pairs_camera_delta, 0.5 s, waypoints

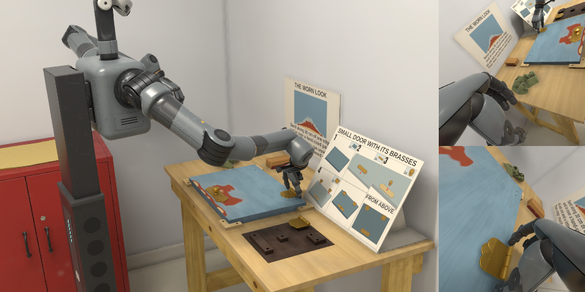R 277 160 1810, 23 90 38, -23 -33 91, 44, tips 17 5 124, 27 88 125, 6 43 73, -13 41 63. L -222 -183 2256, 3 97 26, -96 -5 28, 41, tips 17 -18 123, 26 -75 125, 6 -75 125, -15 -75 121. Camera 803, -5 -94 -33

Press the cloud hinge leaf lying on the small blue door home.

R: position x=-6 y=-15 z=-7 grip=-14 thumb thumb_x=+0 thumb_y=+1 thumb_z=+0 index index_x=+0 index_y=-2 index_z=+0 middle middle_x=+0 middle_y=+1 middle_z=+2 ring ring_x=+0 ring_y=-1 ring_z=+4 | L: position x=+0 y=+0 z=+0 grip=-1 thumb thumb_x=+0 thumb_y=+0 thumb_z=+0 index index_x=+0 index_y=+0 index_z=+0 middle middle_x=+0 middle_y=+0 middle_z=+0 ring ring_x=+0 ring_y=+0 ring_z=+0
